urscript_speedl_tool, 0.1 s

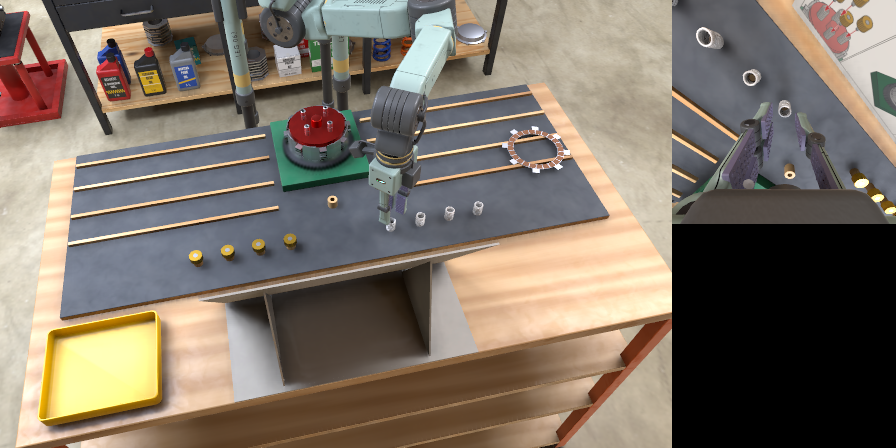R 78 858 697, 0 100 0, -55 0 -84, 27. Base. Camera 926, -2 79 61, 100 3 0

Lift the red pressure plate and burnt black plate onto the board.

speedl(in_tool([-0.172, -0.065, -0.105, 0.00, 0.00, 0.00]), a=5)
rq_move(197)
set_base([0.000, 0.000, 0.00])
